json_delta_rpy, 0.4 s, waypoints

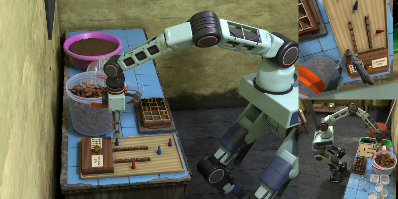R 582 -226 76, 0 1 -100, 36 93 1, 21. Base. Camera 1174 1014 1109, -43 -72 -54, -87 49 3

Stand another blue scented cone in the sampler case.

{"arm": {"position": {"x": -1.6, "y": -0.5, "z": -20.9}, "rotation": {"roll": -0.1, "pitch": 0.0, "yaw": 0.0}, "grip": 0.14}, "base": {"forward": -0.1, "left": 0.1, "turn_left": 0.0}}
